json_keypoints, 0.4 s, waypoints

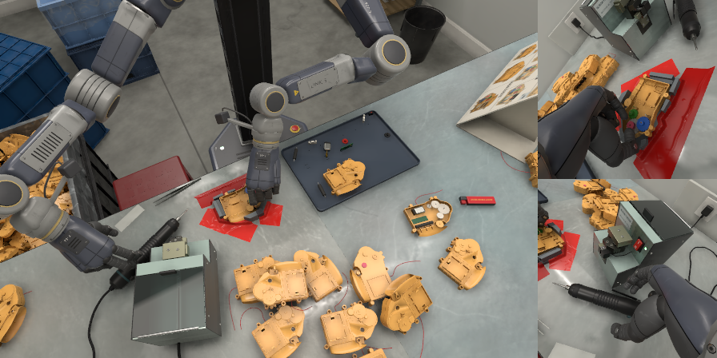R 562 -435 82, -23 20 -95, 85 51 -10, 60, tips 15 10 124, 23 84 125, 6 85 125, -10 40 66, -21 39 60. L 496 -123 23, 2 -2 -100, -91 41 -3, 7, tips 18 -31 106, 18 -62 108, 7 -43 74, -10 -41 65, -22 -40 58. Base. Camera 883 -178 738, -50 11 -86, 28 96 -4
{"right": {"points": [590.0, -459.1, 196.4, 527.8, -455.6, 86.4, 596.1, -414.8, 78.1], "thumb": [15.1, 9.5, 124.5], "index": [23.3, 84.5, 125.0], "middle": [6.0, 84.6, 125.3], "ring": [-10.0, 40.2, 66.3], "little": [-21.4, 39.3, 59.7]}, "left": {"points": [494.3, -119.8, 142.5, 484.2, -117.0, 22.2, 508.7, -128.1, 22.8], "thumb": [18.0, -30.9, 106.2], "index": [17.8, -62.5, 107.8], "middle": [6.5, -43.2, 73.6], "ring": [-9.6, -40.8, 64.8], "little": [-21.9, -39.6, 57.7]}, "base": [0.0, 0.0, 0.000]}

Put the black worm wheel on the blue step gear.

{"right": {"points": [590.1, -459.1, 196.3, 527.6, -455.8, 86.3, 596.3, -414.7, 78.0], "thumb": [15.3, 9.7, 124.5], "index": [23.7, 85.3, 124.6], "middle": [6.0, 84.8, 125.3], "ring": [-10.0, 40.3, 66.3], "little": [-21.0, 39.6, 59.5]}, "left": {"points": [492.9, -115.7, 155.3, 482.6, -112.8, 35.0, 507.5, -124.0, 35.7], "thumb": [18.0, -30.3, 106.3], "index": [17.7, -62.4, 107.8], "middle": [6.5, -43.7, 73.5], "ring": [-9.6, -39.8, 66.1], "little": [-20.8, -39.5, 59.3]}}
